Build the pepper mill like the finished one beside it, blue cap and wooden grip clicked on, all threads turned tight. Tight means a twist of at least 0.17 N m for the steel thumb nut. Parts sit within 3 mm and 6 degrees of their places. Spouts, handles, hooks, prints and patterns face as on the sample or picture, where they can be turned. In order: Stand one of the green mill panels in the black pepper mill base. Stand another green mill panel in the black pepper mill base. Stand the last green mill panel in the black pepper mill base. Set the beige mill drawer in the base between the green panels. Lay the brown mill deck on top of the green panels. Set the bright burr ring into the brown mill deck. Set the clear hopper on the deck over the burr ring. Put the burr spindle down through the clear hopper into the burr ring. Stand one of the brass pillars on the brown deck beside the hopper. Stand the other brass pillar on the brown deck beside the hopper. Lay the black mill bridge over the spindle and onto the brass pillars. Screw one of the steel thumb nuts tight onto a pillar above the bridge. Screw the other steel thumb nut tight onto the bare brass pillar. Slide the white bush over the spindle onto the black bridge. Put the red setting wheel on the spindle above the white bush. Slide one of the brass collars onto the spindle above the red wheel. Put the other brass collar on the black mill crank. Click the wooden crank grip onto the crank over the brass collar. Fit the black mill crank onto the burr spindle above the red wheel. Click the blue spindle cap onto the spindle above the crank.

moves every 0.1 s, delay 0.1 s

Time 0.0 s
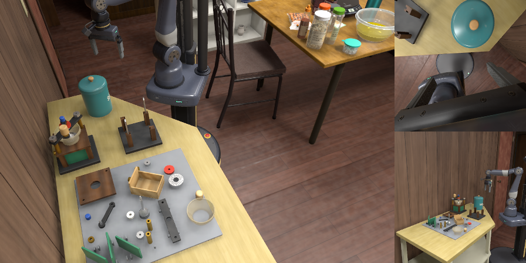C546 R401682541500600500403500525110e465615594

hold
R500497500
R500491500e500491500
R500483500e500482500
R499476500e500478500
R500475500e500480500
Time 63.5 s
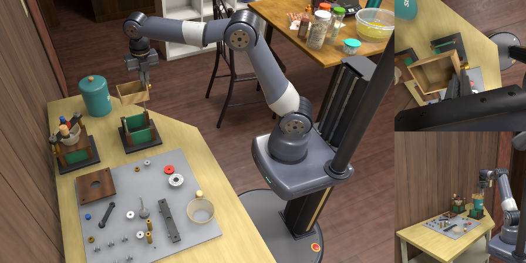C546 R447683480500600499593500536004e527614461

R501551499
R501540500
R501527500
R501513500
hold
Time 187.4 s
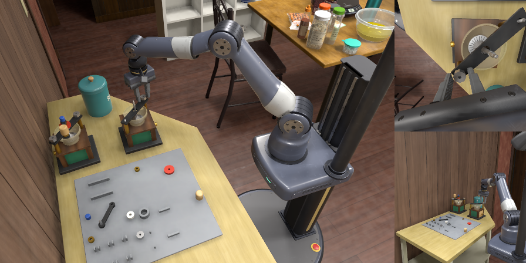C546 R440703492501600500428501431024e518624468

hold
R500499500500504501500
R500500500499523501500
R500500500499544501500
R500500499499554501500
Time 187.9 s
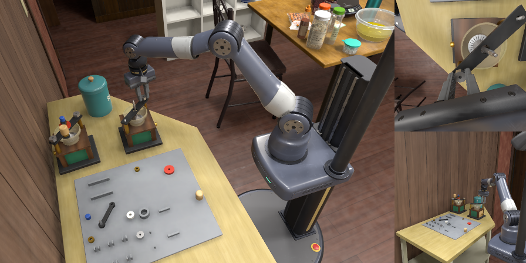C546 R440703492501600500410501457022e518624468

R500500499499557501500
R500500499499557501500
R500500500500557501500
R500500500500557501500
R500500500500556501500
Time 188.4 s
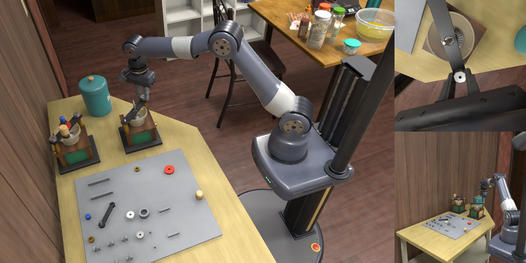C546 R440703492501600500418501557022e518624468

R500500500500557501500
R500500500500556501500
R500500500500556501500
R500500500500556501500
R500500500500556501500
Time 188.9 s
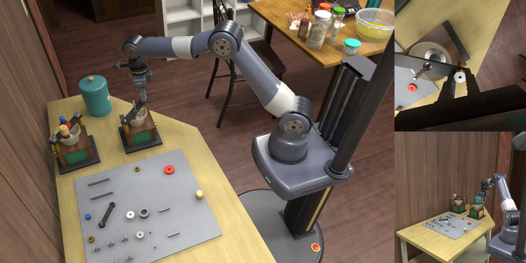C546 R440703492501600500510500600022e518624468

R500500500500556501500
R500500500500556501500
R500500500501556501500
R500500500501557501500
R500500500500557501500
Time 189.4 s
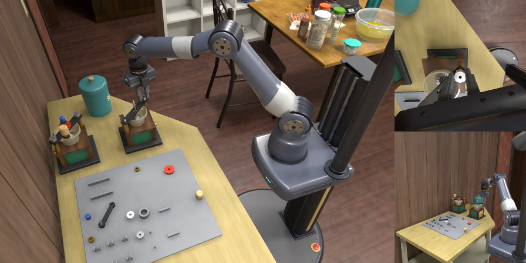C546 R440703492500600500591500541022e518624468

R500500500500556501500
R500500500500557500500
R500500500500556500500
R500500500500555500500
R500500500500541500500
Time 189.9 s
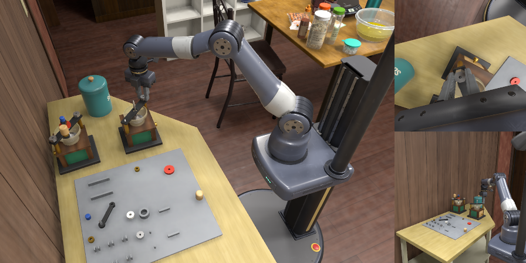C546 R440703492500600500581500441022e518624468

R500499500500527500500
R500499500500520500500
R500499500500519500500
R500499500500519500500
R500499500500518500500
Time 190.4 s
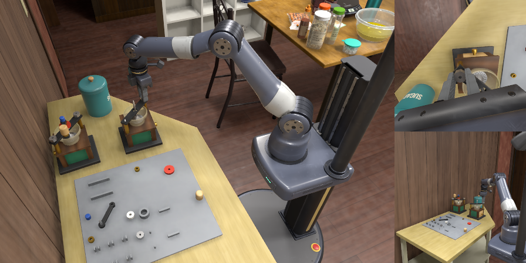C546 R440703492500600500549500413022e518624468

R500499500500511500500
hold
hold
R500499500500500500512
hold
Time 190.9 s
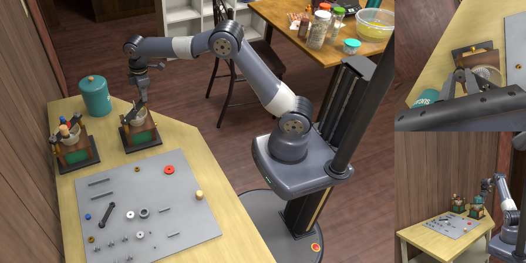C546 R440703492500600500540500408026e518624468

hold
hold
R502500500500496500500
R502500500500478500500
R501499500500458500500
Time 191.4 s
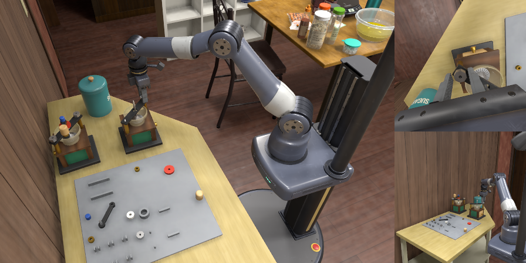C546 R440704492500600500560500420034e518624468

R501499500500450500500
R501499499500448500500
R501499499500448500500
R501499500500447501500
R501499500501447501500
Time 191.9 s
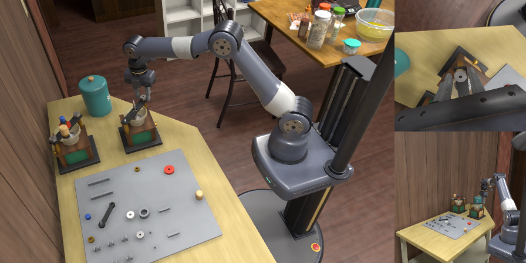C546 R440703492500600500600500494034e518624468

R501499500501451500466
R501499500500469500500
R501500500500489500500
hold
hold
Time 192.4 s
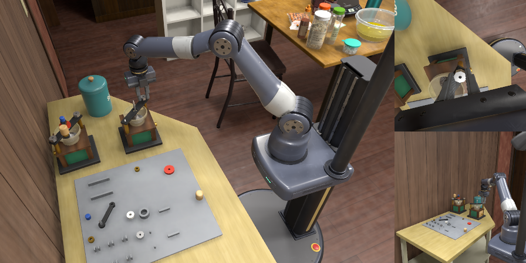C546 R440703492500600500591500541022e518623468

hold
R500499500500502500500
R500499500500507500500
R500499500500514500500
R500499500500517500500
R500499500500518500500
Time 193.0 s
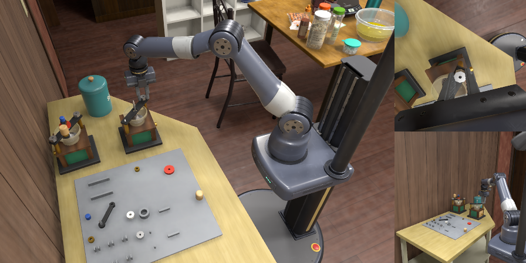C546 R440703492500600500597500525022e518623468

R500499500500518500500
R500499500500518500500
R500499500500518500500
R500499500500517500500
R500499500500511500500
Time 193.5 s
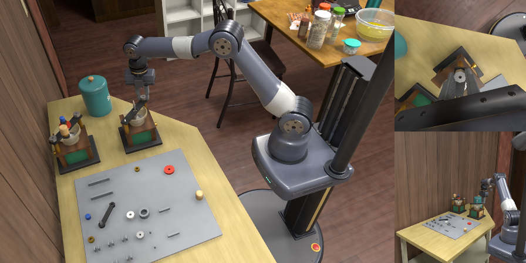C546 R440703492500600500600500493022e518623468

hold
hold
R500499500500508500500
R500499500500515500500
R501499500500517500500
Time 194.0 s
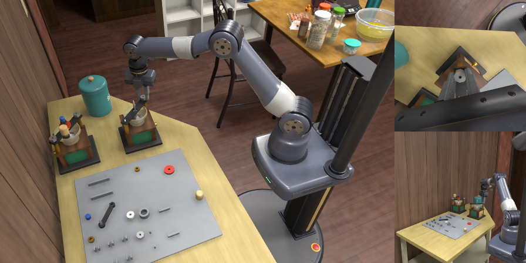C546 R440703492500600500598500479022e518623468

R501499500500518500500
R501499500500518500500
R501499500500517500500
R501499500500517500500
R501499500500516500500
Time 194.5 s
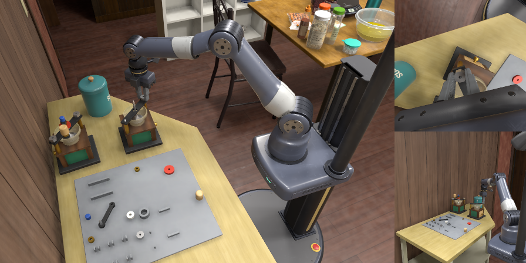C546 R440703492500600501586500449022e518623468

R501499500500511500500
hold
hold
R501499500500507500500
R501499500499514500500
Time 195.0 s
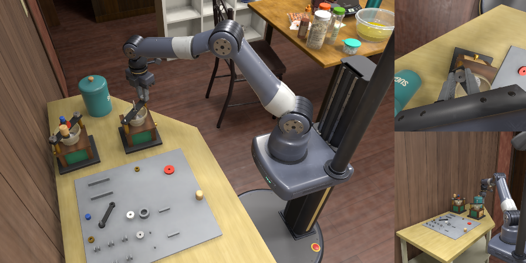C546 R440703492500600501578500437022e518624468

R501499500499517501500
R501499500500517501500
R501499500499517500500
R500499500499517501500
R500499500500518501500
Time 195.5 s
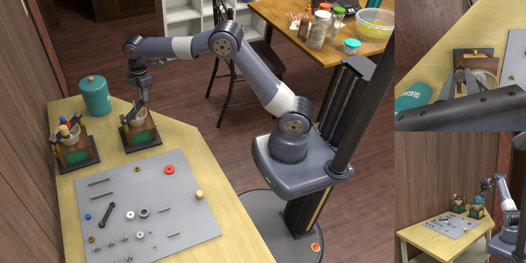C546 R440703492501600501554500416022e518624468

R501499499499516501500
R501499499499510501500
hold
hold
R501499500500500501512
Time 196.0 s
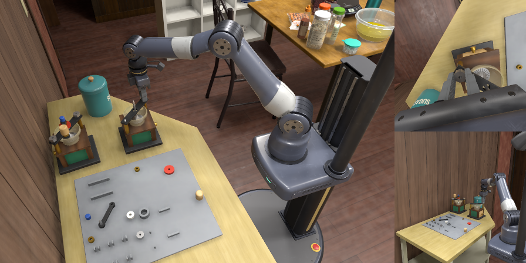C546 R440703492501600501540500408022e518624468

hold
hold
hold
R501499500499496500500
R500499500500478500500
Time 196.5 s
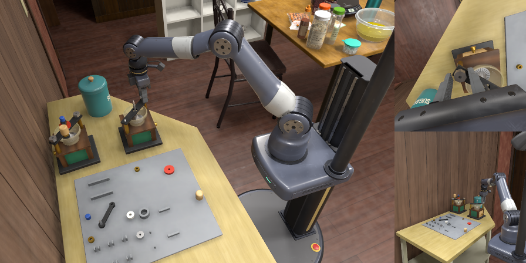C546 R440703492500600500542500409034e518623468

R500500500500458500500
R501500500500449500500
R501499500500448500500
R501499500500447500500
R501499500501447500500
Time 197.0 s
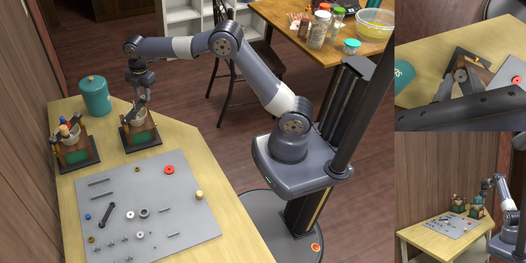C546 R440703492500600500597500476034e518624468

R501499500501448500500
R501499499500451500466
R501500500500469500500
R501500500500489500500
hold
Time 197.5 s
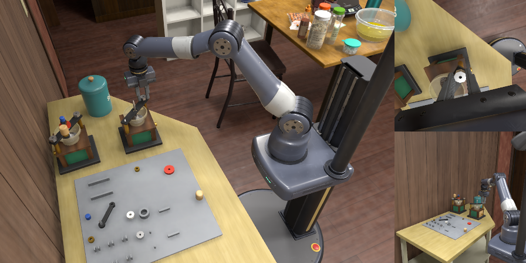C546 R440703492500600500591500541022e518624468

R500499500500502500500
R500499500500508500500
R500499500500514500500
R500499500500517500500
R500499500500518500500
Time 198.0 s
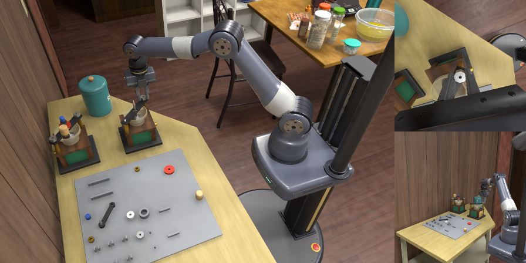C546 R440703492500600500597500525022e518624468

R500499500500518500500
R500499500500519500500
R500499500500519500500
R500499500500517501500
R500499500500510501500
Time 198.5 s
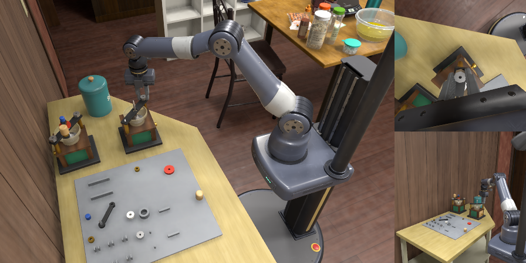C546 R440703492500600500600500493022e518624468

hold
R500499500500501500500
hold
hold
R500499500500508501500
R500499500500515501500
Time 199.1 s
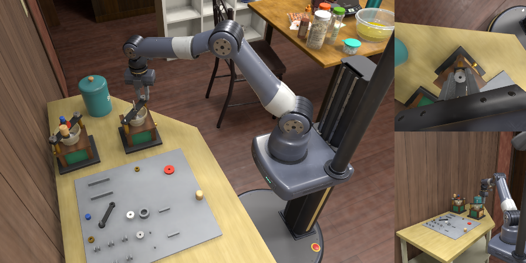C546 R440703492500600500599500488022e518624468

R500499500500517501500
R500499500500518501500
R500499500500518501500
R500499500500517501500
R500499500500517501500
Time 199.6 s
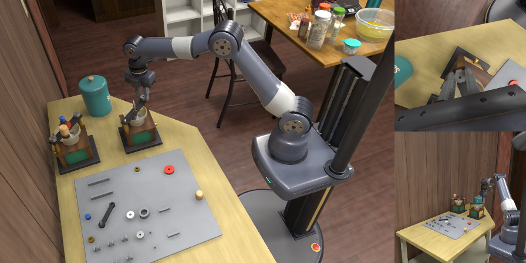C546 R440703492501600500590500457022e518624468

R500499500500517501500
R500499500500511501500
hold
hold
R500499500500507501500
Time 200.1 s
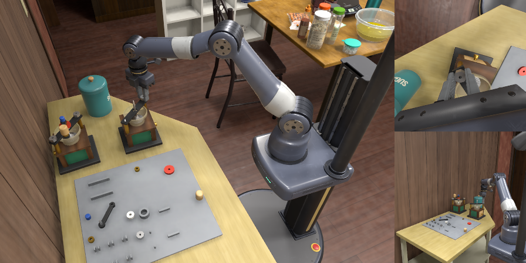C546 R440703492501600501581500441022e518624468

R500499500500514501500
R500499500500517501500
R500499500500518501500
R500499500500518501500
R500499500500518501500
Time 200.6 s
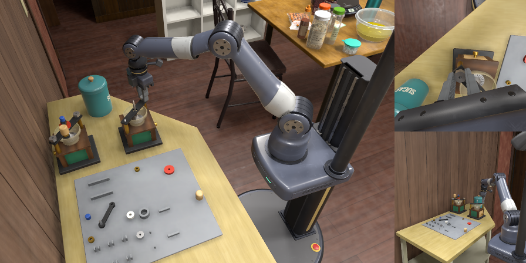C546 R440703492501600500562500422022e518624468

R500499500500517501500
R500499500500517501500
R500499500500511501500
hold
hold
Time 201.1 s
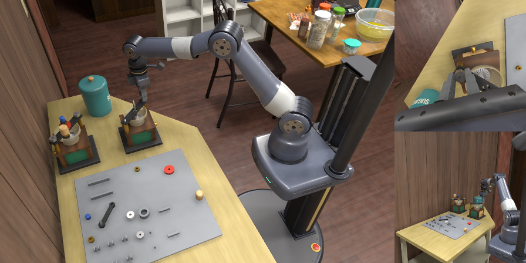C546 R440703492501600500541500409022e518624468

R500499500500505501500
R500499500500510501500
R500499500500512501500
R500499500500511501500
R500499500500507501500
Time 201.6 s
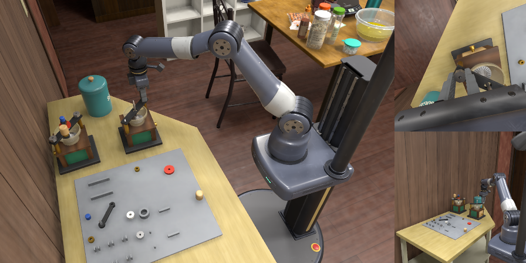C546 R440704492501600500528500404022e518624468

hold
hold
R501499500500505501500
R501499500500509501500
R500499500500507501500
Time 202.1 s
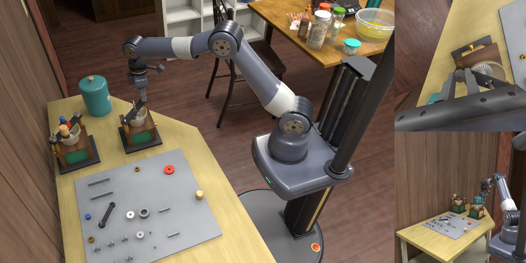C546 R440704492501600500521500402022e518624468

hold
hold
R501499500500500500500
hold
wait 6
R501499500500500500511
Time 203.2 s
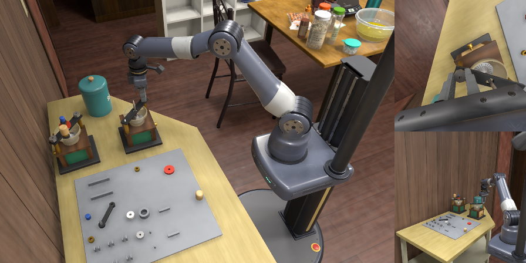C546 R440704492501600500517500401022e518624468

hold
hold
hold
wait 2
R501487500500501501500
R501474497500500501504
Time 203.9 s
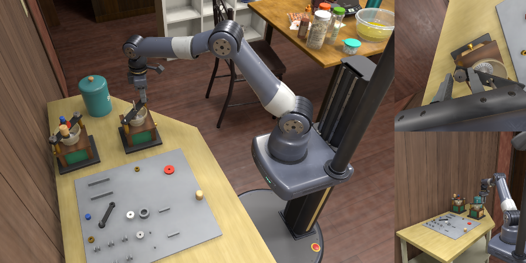C546 R440703492501600500517500401033e518623468

R502466485500491501500
R502466469500480501500
R503477452500470501500
R504492442501463501500
R505503438501460502500
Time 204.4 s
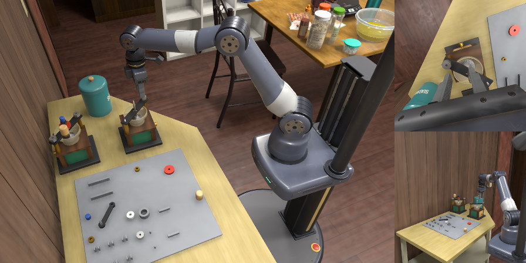C546 R441689477499600500549501413037e524616459

R505507438501460502500
R505509438501460502500
R504510437501459502500
R505510437502459502500
R505510438502460502500
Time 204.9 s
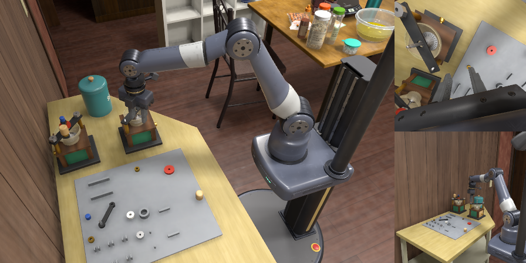C546 R443694443495600500596505471037e528612445

R504510439502461502500
R504510437502460502500
R505510438503459501500
R505510439503460502500
R504511438504460502500
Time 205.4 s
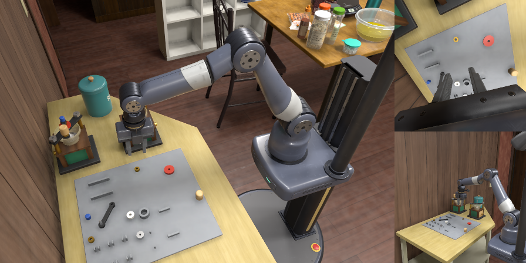C546 R446699410492600500589507545037e527615431

R505511438504460502500
R505514440504461502500
R504518443504462502500
R504528446504465501500
R504537454503470501500
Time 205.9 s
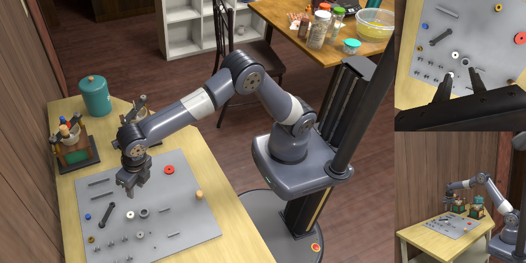C546 R448708377488599501536503593037e523624414

R503545466502477501500
R502546479501485501500
R501539490501492501500
R501526497
R501512500
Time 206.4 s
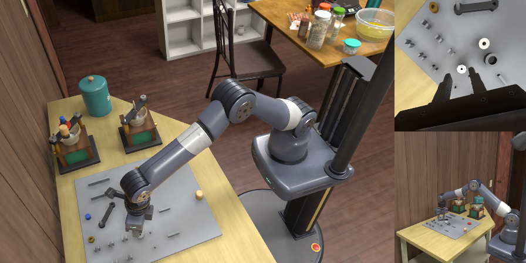C546 R448730363487599501505500600037e518635405

R501504501499500500500
hold
hold
hold
hold
R500498503
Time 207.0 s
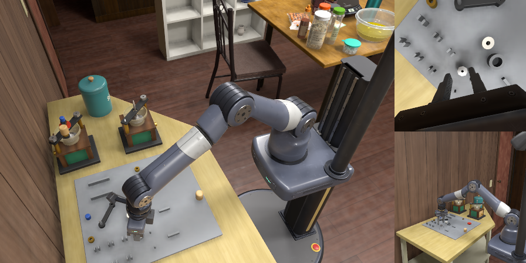C546 R449733362487599500505500600037e518636405

hold
hold
hold
R501503502500500496500
R502507502500500492500
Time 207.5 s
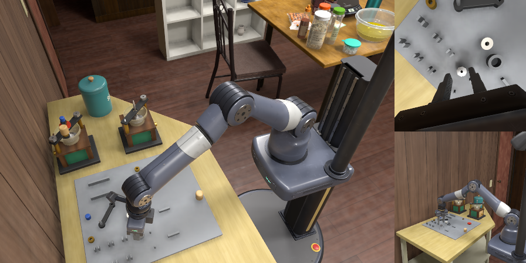C546 R449733363489599500505500600037e517636405

R502513503500500491500
R502517502499500492500
R502516502499500495500
R501511502500500498500
R501505501
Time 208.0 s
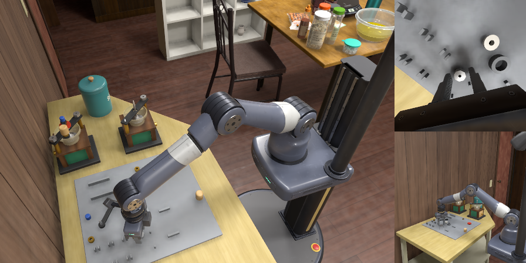C546 R449741364500600500505500600037e512644405

hold
hold
R500499501500500500463
hold
hold
hold
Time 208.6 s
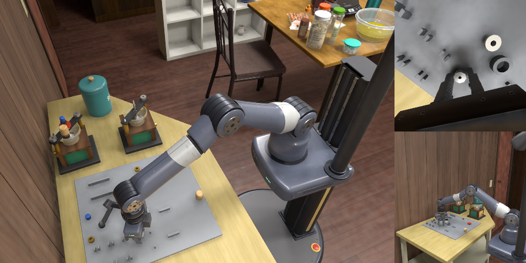C546 R449741363501600500505500600023e512645405

hold
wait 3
R500491505
R499481511
R495474524500499500500
R492472538500498500500
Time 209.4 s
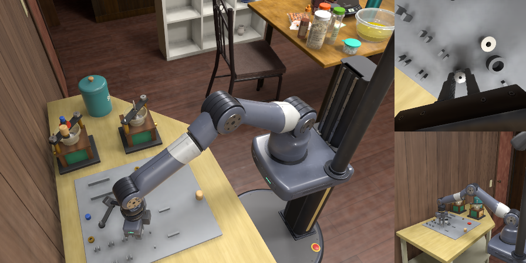C546 R448736366500600500505500600022e513640408

R490472549500498500500
R489472554500498500500
R488473556500497500500
R487474556500497500500
R488474557501498500500
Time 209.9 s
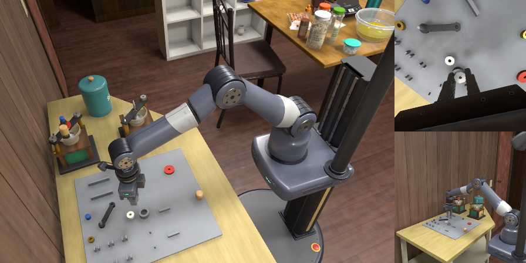C546 R442722393500600500500500600022e514629424

R488475556501498500500
R488475555500497500500
R488475555500497501500
R489474556500498501500
R489474556501498500500
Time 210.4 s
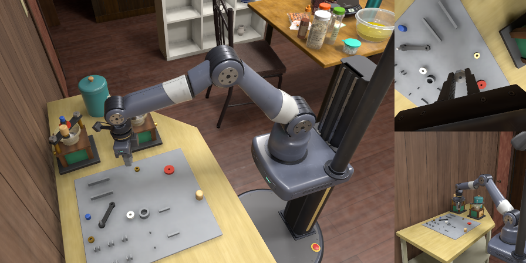C546 R435709423500600500496500600022e515625438

R488475555501497500500
R488476554500497500500
R489477553500498500500
R491482548500498500500
R493490536
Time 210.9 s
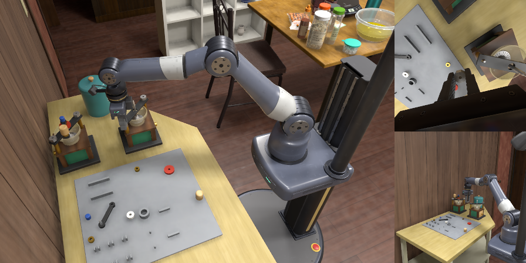C546 R428696452500600499491501600022e511628451

R495496525501499500500
R498499512
hold
R502499500500500501500
hold
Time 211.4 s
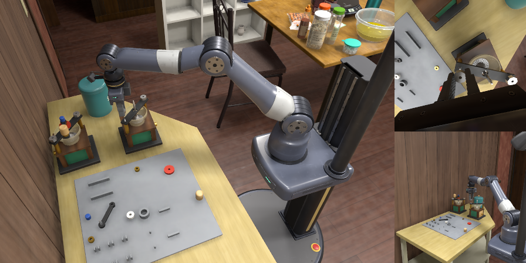C546 R426694461500600500490500599022e510630454

hold
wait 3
R501499499
hold
hold
hold
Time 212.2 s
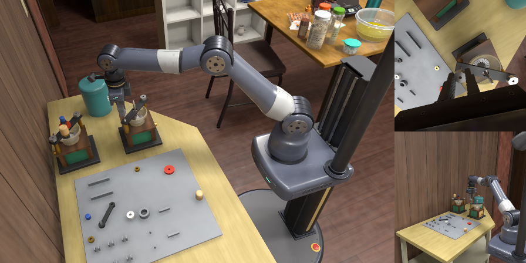C546 R426694461500600500490500599022e510629454

R502506500
R503512500500500499500
R503514501
R502511501
R501506500
